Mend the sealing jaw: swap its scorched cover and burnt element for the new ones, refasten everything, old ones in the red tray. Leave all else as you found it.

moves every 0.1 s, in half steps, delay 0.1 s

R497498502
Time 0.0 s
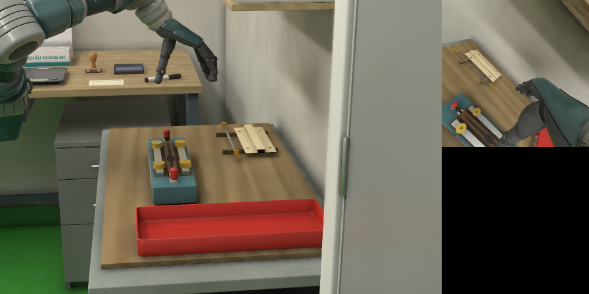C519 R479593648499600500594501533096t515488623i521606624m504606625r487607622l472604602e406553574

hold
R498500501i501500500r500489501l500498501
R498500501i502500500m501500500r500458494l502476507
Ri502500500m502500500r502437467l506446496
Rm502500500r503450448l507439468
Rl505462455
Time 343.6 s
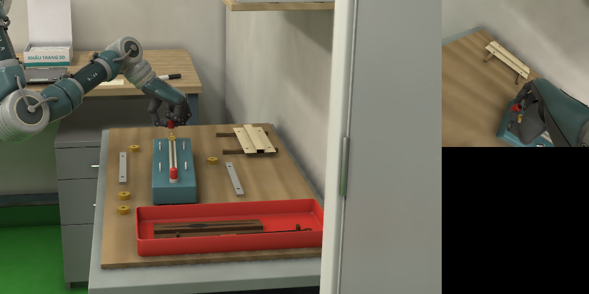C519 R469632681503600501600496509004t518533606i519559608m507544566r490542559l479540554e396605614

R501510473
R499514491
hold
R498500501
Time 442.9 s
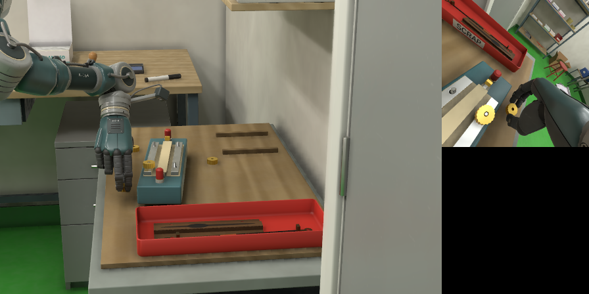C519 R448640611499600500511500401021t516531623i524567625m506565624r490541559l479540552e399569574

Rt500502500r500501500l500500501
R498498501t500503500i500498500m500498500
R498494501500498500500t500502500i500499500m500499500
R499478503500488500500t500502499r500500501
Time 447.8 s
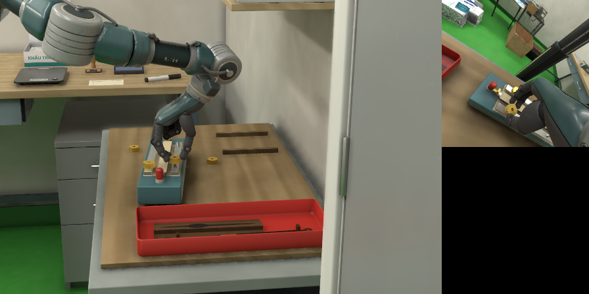C519 R475629623503600502400503501019t516531624i524565626m506563624r490542557l478541552e430558591

hold
hold
R498502501497500499500
R498506501t500506499i500497500m500498500
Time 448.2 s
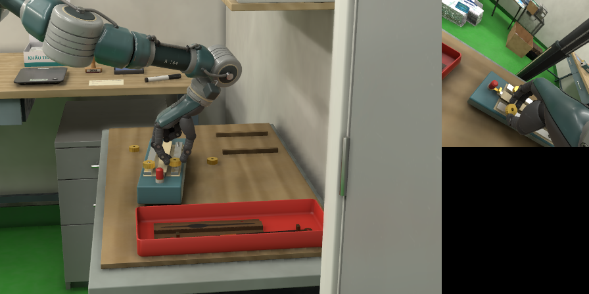C519 R475631623503600502400503501019t516531624i524565626m506563624r490542557l478541552e430559592

Rt500502500i500499500m500499500
Rt500499500i500501500m500500499
Rt501498500m500501499
Rt501497500i500502500m500502500
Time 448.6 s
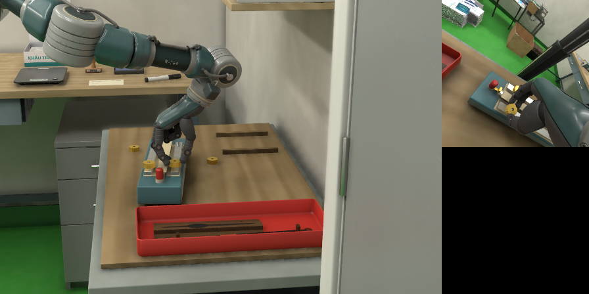C519 R475631623503600501400503501019t515531624i524566626m506564625r490542557l478541552e430559593

Rt501497500i500502500m500502500
Rt500498500
hold
hold
R497502502498500504500
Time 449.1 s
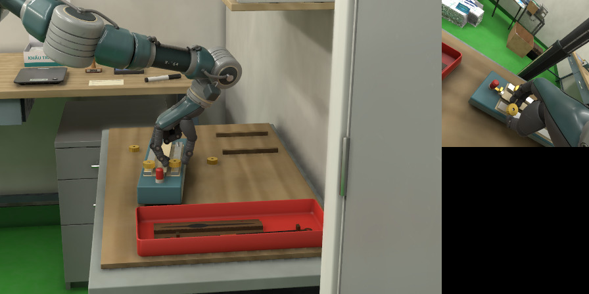C519 R475632623503600501400503501025t516528624i524569626m506567624r490542557l478541552e430559593

R495504503498500508500t499501501i500495500m501499501r500498509l501498508
Rt499503501i500493500m501497501
Rt499504500i500493499m500496500
Rt500503500i500495499m500495500
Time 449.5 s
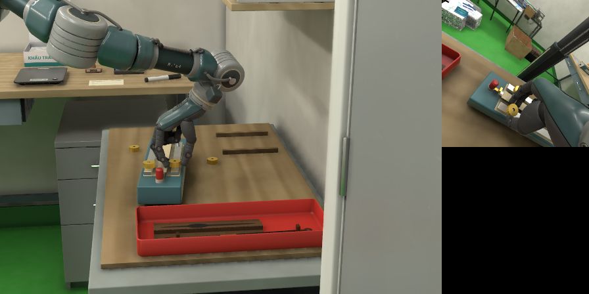C519 R475632623499600500400499501021t515528625i524564626m507565625r490540565l479539559e432560594

Rt500500499i500498499m500495500
Rt500503499i499498499m500500499
Rt501508498i499496499m500499499r500500499l500500499
Rt501511498i499495499m500498499r500500497l500500497
Rm500497499
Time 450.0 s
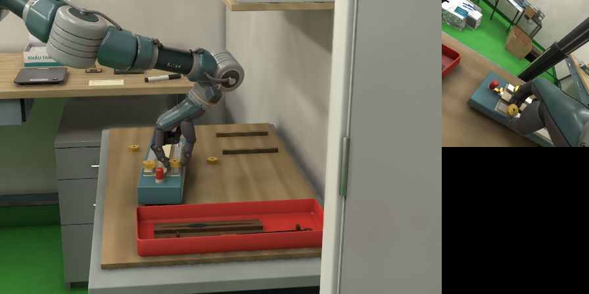C519 R475633623500600500400500501020t515529624i524563626m506563625r490540565l479539559e431560594

Rt501509498i499494498r500500497l501500497
R497500502500508500500m500496498r500500497l501501498
R497500502500544500500l501501498
R498500501500586500500r500500497l500500498
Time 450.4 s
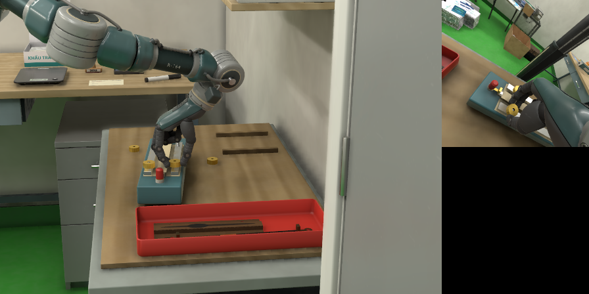C519 R475633624500600500400500506019t515530624i524563625m507563625r490540561l479540555e431560594

R497500499500606500500l500500498e462504456
R497500499500610500500r500501497l500500498
R497498502500612500500t502510498i499494499m499496499l500501498
R497498502501612497500t503511497i499493499r500501498
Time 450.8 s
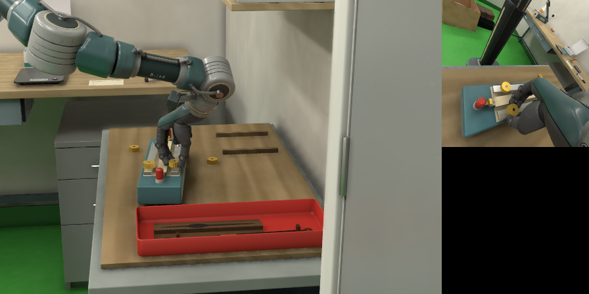C519 R475633623499600500432500573018t514530624i524563625m507563625r490541558l479540553e424561586

R497500502501612497500t503512497i499493498m499495498r500501498l500501499e423480433
R497500502499610498500l500501499
R498500501500608500500r500501499
R498500501501604497500r500501499
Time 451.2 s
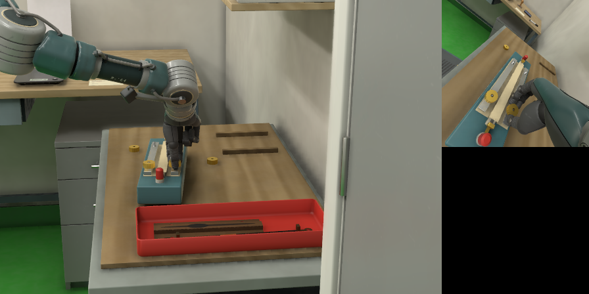C519 R475633624499600499506501600018t514530624i524563626m506562625r490542556l478541551e408557572

R496498501501588497500
R496498501501574497500
R497500502500564500500
R497500502500558500500
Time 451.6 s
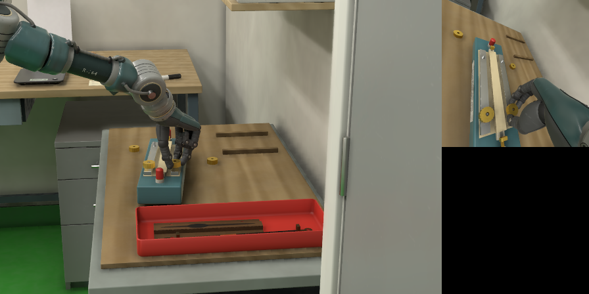C519 R475633624499600500563501578018t514530624i525563626m506563625r490543556l478542551e398551566

R497500502500556500500t503508498i498494498m501498499
R495500503500554500500
R495500503500558500500i498493498m500497499
R498500504499566498500
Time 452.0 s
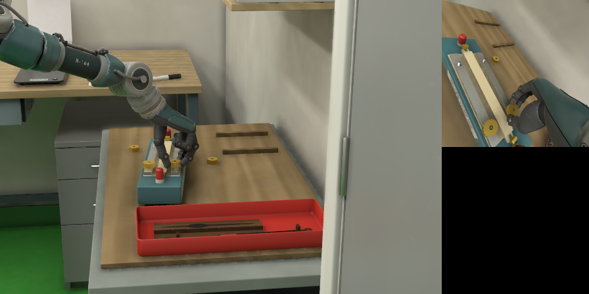C519 R474633624499600500588501547018t514530624i524564626m506563625r490543556l478542551e395550564

R498500504497580499500t503509498i499492498m500496499e509532513
R498500504500596500500t503510497m500495499
R499500503500606500500t503511497i499491498m500495498
R499500503499610498500
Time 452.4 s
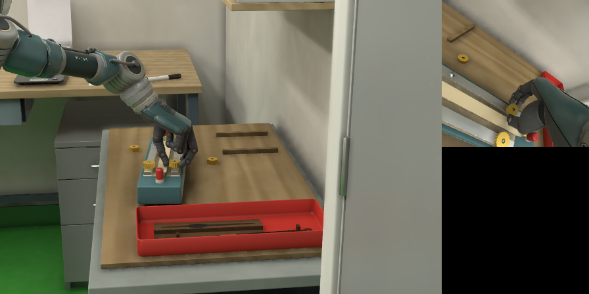C519 R474633624499600501599501488018t514530624i524563626m506563625r490543556l478542551e396557567

R499500503497612499500t501506499i499496499m500498499
R499500503498614501500t500501500i500501500m500501500e552576571
R497500502498590501500t501500500i500502500m500502500
R497498502498546501500t501499500i500503500m500502500
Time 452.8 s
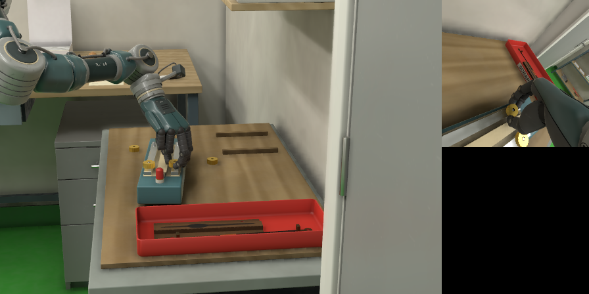C519 R475633624500600501561500421020t513529625i525563626m506563625r490543556l478542551e405573579

Rt502498500i500503500m500502500
Rt501498500i500503500m500503500
Rt501494499i500506499m500506500r500500503l501498502
R498500504t500495500i499505500r500499504l501498503
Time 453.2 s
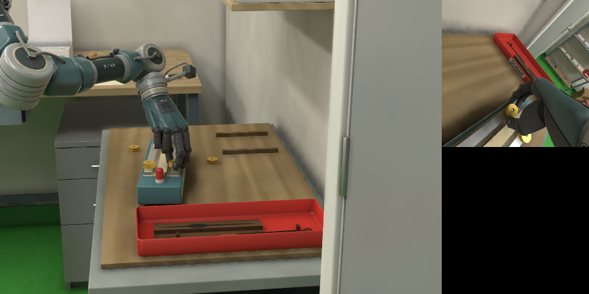C519 R475632624500600500551500414026t514526625i525567626m506567625r490543556l478542551e408576583

Rt500497500r500498507l501498505
R497498502500490500500l500499504
R498496501500450500500r500500504
R497496499500410500500r500500502l500500502
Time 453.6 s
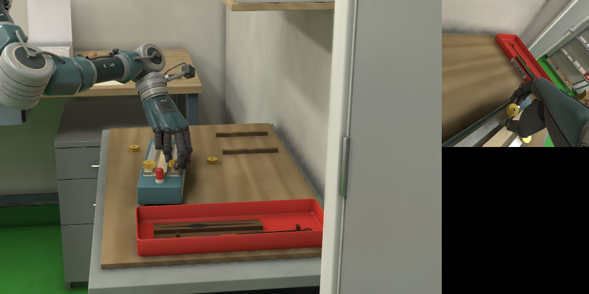C519 R475632624500600500557500418034t514522625i524572626m506571625r490541563l478539556e407576582

R494496499500392500500r500500502
R496494501500390500500l501500502e456414436
R498494504500390500500r500500502
R499494503503394501500
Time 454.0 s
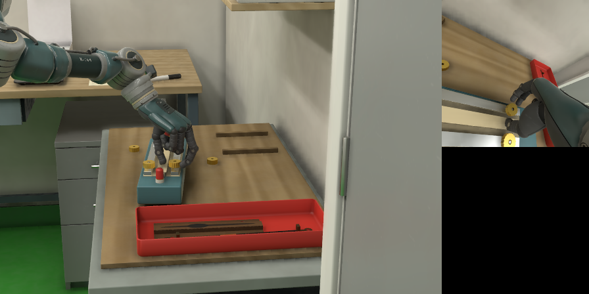C519 R474632624499600499598501480034t514522625i524572626m506571625r490541565l479539559e399562570

R498496501503406501500l500500501
R500496500502420499500
R498498501502434499500
R498498501502442499500
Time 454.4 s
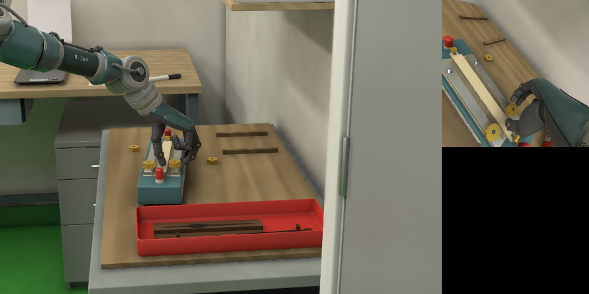C519 R474632624498600499590502544034t514522625i524572626m506571625r490541566l479539560e395551564

R500498500502446499500
R500498500501444497500
R498498501500440500500
R498498504500436500500
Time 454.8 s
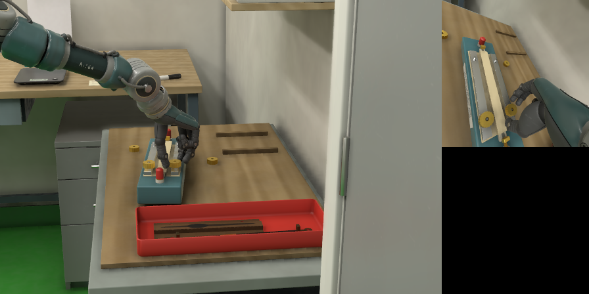C519 R474632623499600500566501575034t514522625i524572626m506571625r490541566l479539560e397549564

R499496506502424499500
R498498504502406499500
R498498504500394500500
R498498504500388500500e575530556
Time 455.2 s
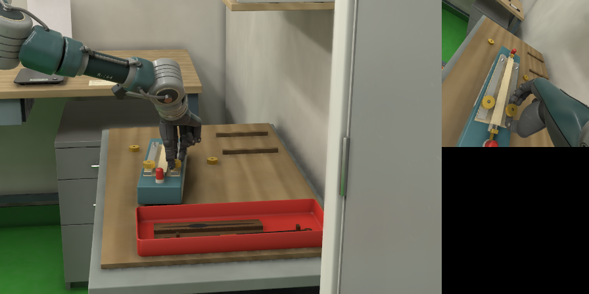C519 R475632623500600500512500599034t514522625i524572626m506571625r490541566l479539560e403554569

R498500504500388500500
R498500501500388500500t501502500i500497500
R497502502498388501500t501506500i500494500m500496501
R498502501497388499500i500494500e568500568
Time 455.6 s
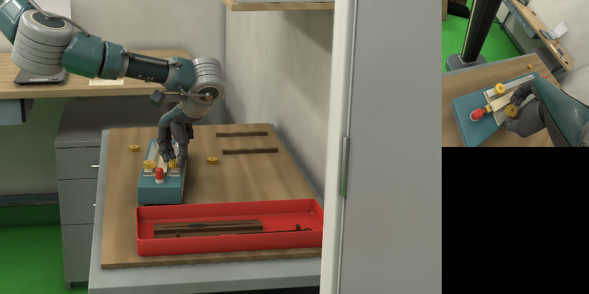C519 R475632624500600502436499577032t515523625i524570626m506571625r490541566l479539560e419560581

R498502501497388499500t500505500i500493500m500495500
R497502499497388499500t500505500i500493500m500494500
R497502499497420499500t499500500i500493500m500494500
R498500501497464499500i500499499m500495500
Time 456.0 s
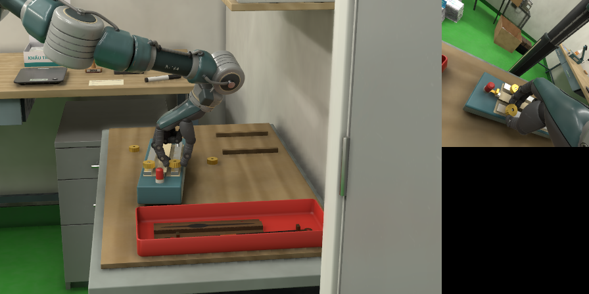C519 R475632624499600502400499509021t516528625i524563626m506564626r490541566l479539560e430560593

Rm500494500
Rt500505499i499494498m500499499
Rt501510498i499491499m500498498r500500498l500500498
R500500500499532498500t502516496i499489498m500495497r500500497
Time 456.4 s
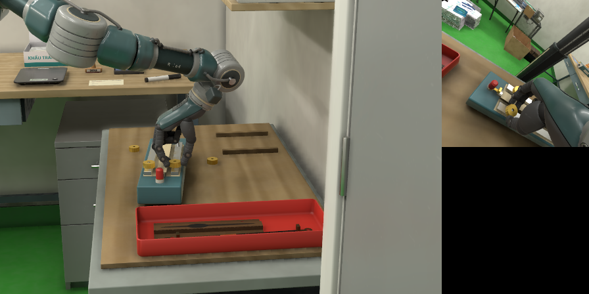C519 R475632624499600501400499501019t515528625i524563626m506561626r490541566l479539560e432559595

R498500501499576498500t502522493i498486496m500491496l501500497e480502473
R497500499500604500500m500490496r500500497l501501497
R497500499500612500500t504521493i497486495m499490496r500500497
R497500499500612500500r500500497l501501498
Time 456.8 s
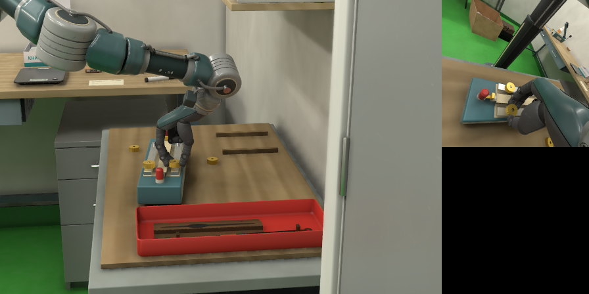C519 R475632624499600501415499553016t513530624i525561626m507561625r490541562l479539556e428560590

R497500499500612500500t506521493r500500497l500500498e431492435
R497500499500614500500
R497500499499614498500t506521493r500500497l500500498
R496500501499612498500
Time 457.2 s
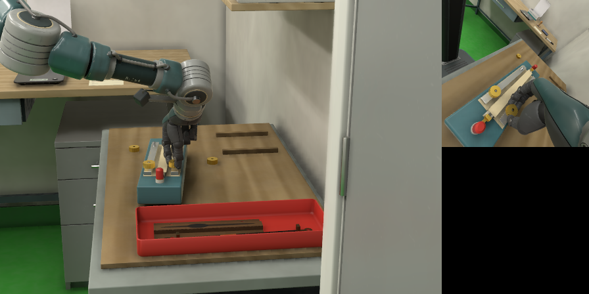C519 R475633624499600500480500598016t513530624i525561626m506560625r490541559l479540554e414559577

R494500499500608500500
R496500501500596500500t506521493r499501498l500501499e453460464
R496500501500578500500
R494500502499568498500
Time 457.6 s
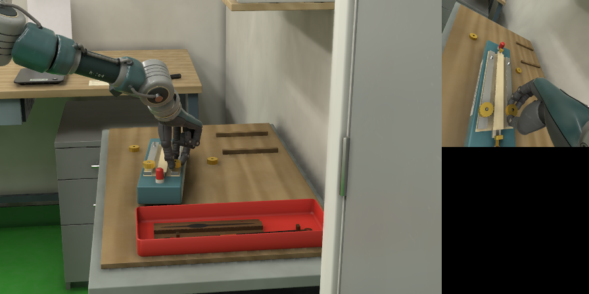C519 R475633624499600500550501587016t514530624i525561626m506560625r490541557l479541552e401552567

R494500502499562498500t506521493i496486495r500502499l500501499
R494500502500556500500
R492500503500554500500
R492500503500556500500
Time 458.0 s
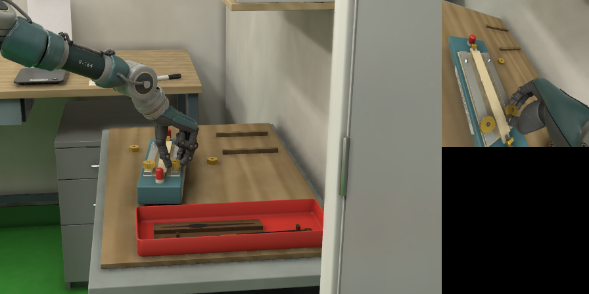C519 R475633624499600500581501558016t515530624i524562626m506560625r490543556l478542551e397549564

R493500504500564500500
R493500504500572500500
R495500503500588500500
R496500505500602500500
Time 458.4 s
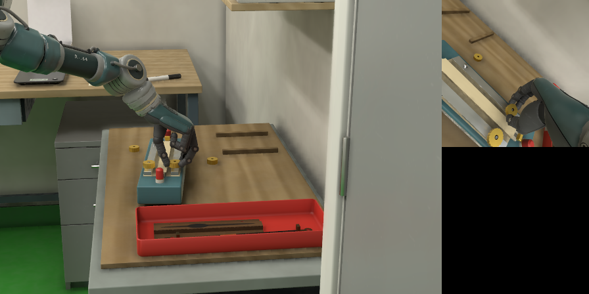C519 R475633623499600501599501514016t516530624i523562626m506560625r490543556l478542551e396552565

R496500505499610498500
R496500505497612499500t502515496i499489497m500494498e546572556
R496500505498612501500t501505499i500497499m500498499
R499500506498602501500t500499500i500501500m500501500
